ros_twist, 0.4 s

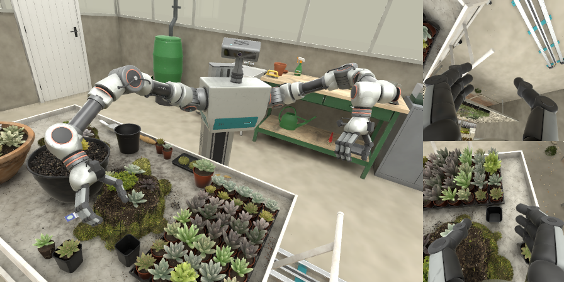R 646 -627 184, 53 47 -70, 66 -75 0, 82, tips 0 -51 145, 23 49 146, 0 49 147, -23 48 146. L 672 226 278, 35 -9 -93, 11 99 -6, 76, tips 0 47 145, 23 -46 147, 0 -46 147, -23 -45 146. Base. Camera 1177 -555 703, -81 32 -49, 32 94 10

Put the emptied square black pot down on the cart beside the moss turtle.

right_twist: {linear: {x: -0.016, y: -0.015, z: 0.052}, angular: {x: 0.00, y: 0.00, z: 0.00}}
right_gripper: {position: 0.083}
right_thumb: {thumb_x: 0.000, thumb_y: 0.000, thumb_z: 0.000}
right_index: {index_x: 0.000, index_y: 0.000, index_z: 0.000}
right_middle: {middle_x: 0.000, middle_y: 0.000, middle_z: 0.000}
right_ring: {ring_x: 0.000, ring_y: 0.000, ring_z: 0.000}
left_twist: {linear: {x: 0.000, y: 0.000, z: 0.000}, angular: {x: 0.00, y: 0.00, z: 0.00}}
left_gripper: {position: 0.076}
left_thumb: {thumb_x: 0.000, thumb_y: 0.000, thumb_z: 0.000}
left_index: {index_x: 0.000, index_y: 0.000, index_z: 0.000}
left_middle: {middle_x: 0.000, middle_y: 0.000, middle_z: 0.000}
left_ring: {ring_x: 0.000, ring_y: 0.000, ring_z: 0.000}
cmd_vel: {linear: {x: 0.000, y: 0.000}, angular: {z: 0.000}}
